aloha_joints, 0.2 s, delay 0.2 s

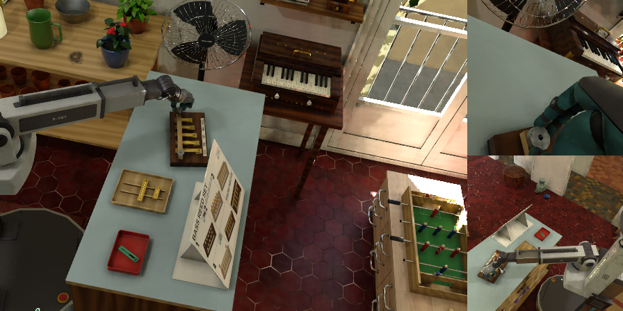R joints -26 83 138 14 -49 -24, 677 342 70, -1 0 -100, 73 69 -1, 20, tips 14 30 121, 24 66 123, 6 64 122, -8 29 69, -17 31 59. Torso joints 693. Base. Camera 529 -1178 1584, 17 63 -75, 98 -10 14
[-0.446, 1.453, 0.138, 0.242, -0.858, -0.416, 0.21, 0.014, 0.030, 0.121, 0.024, 0.066, 0.123, 0.006, 0.064, 0.122, -0.008, 0.029, 0.069, -0.017, 0.031, 0.059, 0.693, 0.000, 0.000, 0.000]

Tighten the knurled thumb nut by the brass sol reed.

[-0.603, 1.453, 0.143, -0.495, -1.003, 0.886, 0.05, 0.017, 0.046, 0.115, 0.023, 0.056, 0.121, 0.006, 0.057, 0.120, -0.008, 0.028, 0.064, -0.016, 0.031, 0.058, 0.692, 0.000, 0.000, 0.000]
